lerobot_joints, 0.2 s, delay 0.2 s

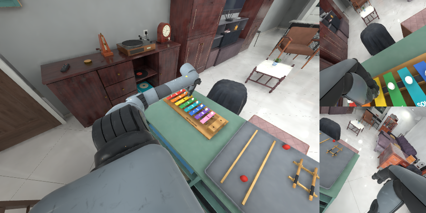R joints -31 69 75 126 94 -99 12, 332 -505 363, 0 0 -100, 100 0 0, 96, tips 17 -13 122, 29 106 123, 6 107 125, -18 107 121. L joints 16 55 -3 88 45 -77 26, 576 515 67, -16 -8 -98, -92 -36 17, 0, tips 16 -41 122, 24 -49 124, 6 -45 121, -13 -41 62. Torso joints 600. Base. Head 62 46. Camera 83 67 577, 33 62 -72, 88 -47 0
{"right_j1.pos": -30.9, "right_j2.pos": 68.8, "right_j3.pos": 74.8, "right_j4.pos": 126.4, "right_j5.pos": 94.3, "right_j6.pos": -98.7, "right_j7.pos": 11.6, "right_grip.pos": 100, "right_thumb_x.pos": 16.8, "right_thumb_y.pos": -12.7, "right_thumb_z.pos": 121.9, "right_index_x.pos": 29.1, "right_index_y.pos": 106.0, "right_index_z.pos": 123.5, "right_middle_x.pos": 5.6, "right_middle_y.pos": 107.0, "right_middle_z.pos": 124.6, "right_ring_x.pos": -18.0, "right_ring_y.pos": 106.8, "right_ring_z.pos": 121.1, "left_j1.pos": 15.6, "left_j2.pos": 54.7, "left_j3.pos": -2.9, "left_j4.pos": 87.7, "left_j5.pos": 44.7, "left_j6.pos": -76.5, "left_j7.pos": 26.3, "left_grip.pos": 0, "left_thumb_x.pos": 16.3, "left_thumb_y.pos": -41.0, "left_thumb_z.pos": 122.5, "left_index_x.pos": 23.6, "left_index_y.pos": -48.8, "left_index_z.pos": 124.3, "left_middle_x.pos": 5.6, "left_middle_y.pos": -45.2, "left_middle_z.pos": 121.2, "left_ring_x.pos": -13.2, "left_ring_y.pos": -40.7, "left_ring_z.pos": 61.8, "t1.pos": 600.4, "forward.pos": 0.0, "left.pos": 0.0, "turn_left.pos": 0.0, "pan.pos": 62.0, "tilt.pos": 46.0}

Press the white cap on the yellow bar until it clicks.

{"right_j1.pos": -30.8, "right_j2.pos": 69.1, "right_j3.pos": 74.9, "right_j4.pos": 126.2, "right_j5.pos": 94.4, "right_j6.pos": -98.8, "right_j7.pos": 11.8, "right_grip.pos": 100, "right_thumb_x.pos": 16.8, "right_thumb_y.pos": -12.7, "right_thumb_z.pos": 121.9, "right_index_x.pos": 29.1, "right_index_y.pos": 105.9, "right_index_z.pos": 123.5, "right_middle_x.pos": 5.6, "right_middle_y.pos": 107.0, "right_middle_z.pos": 124.6, "right_ring_x.pos": -18.0, "right_ring_y.pos": 106.8, "right_ring_z.pos": 121.1, "left_j1.pos": 13.6, "left_j2.pos": 54.9, "left_j3.pos": -1.7, "left_j4.pos": 90.3, "left_j5.pos": 44.1, "left_j6.pos": -76.4, "left_j7.pos": 27.5, "left_grip.pos": 0, "left_thumb_x.pos": 18.2, "left_thumb_y.pos": -51.2, "left_thumb_z.pos": 119.5, "left_index_x.pos": 23.6, "left_index_y.pos": -45.8, "left_index_z.pos": 122.3, "left_middle_x.pos": 5.6, "left_middle_y.pos": -46.9, "left_middle_z.pos": 122.4, "left_ring_x.pos": -13.4, "left_ring_y.pos": -40.4, "left_ring_z.pos": 63.0, "t1.pos": 599.3, "forward.pos": 0.0, "left.pos": 0.0, "turn_left.pos": 0.0, "pan.pos": 62.0, "tilt.pos": 46.0}
